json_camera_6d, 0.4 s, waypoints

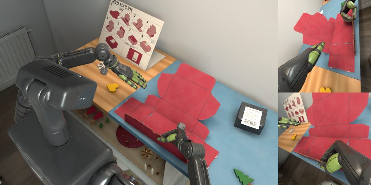R 102 197 1184, -78 16 61, 51 -40 76, 0, tips 17 25 123, 20 37 120, 4 41 121, -12 44 120, -27 49 109. L -72 -25 1315, -6 70 71, -100 -8 -1, 28, tips 56 -104 74, 27 -144 97, 4 -150 106, -17 -145 97, -40 -123 85. Base. Camera 1893, 0 -70 -72
{"right": {"position": [0.102, 0.197, 1.184], "rotation": [-0.366, -0.902, -0.229, 0.513, -0.401, 0.759], "gripper": 0.000, "thumb": [0.017, 0.025, 0.123], "index": [0.020, 0.037, 0.120], "middle": [0.004, 0.041, 0.121], "ring": [-0.012, 0.044, 0.120], "little": [-0.027, 0.049, 0.109]}, "left": {"position": [-0.072, -0.025, 1.315], "rotation": [-0.044, 0.708, -0.705, -0.997, -0.076, -0.015], "gripper": 0.028, "thumb": [0.056, -0.104, 0.074], "index": [0.027, -0.144, 0.097], "middle": [0.004, -0.150, 0.106], "ring": [-0.017, -0.145, 0.097], "little": [-0.040, -0.123, 0.085]}, "base": [0.000, 0.000, 0.000]}

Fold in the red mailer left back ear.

{"right": {"position": [0.102, 0.204, 1.187], "rotation": [-0.364, -0.905, -0.221, 0.508, -0.392, 0.767], "gripper": 0.000, "thumb": [0.015, 0.048, 0.116], "index": [0.018, 0.025, 0.113], "middle": [0.006, 0.036, 0.119], "ring": [-0.012, 0.044, 0.119], "little": [-0.027, 0.049, 0.109]}, "left": {"position": [-0.067, -0.033, 1.311], "rotation": [0.040, 0.714, -0.699, -0.995, -0.036, -0.094], "gripper": 0.027, "thumb": [0.056, -0.104, 0.074], "index": [0.026, -0.143, 0.096], "middle": [0.004, -0.153, 0.102], "ring": [-0.017, -0.145, 0.098], "little": [-0.040, -0.123, 0.085]}, "base": [0.000, 0.000, -0.001]}
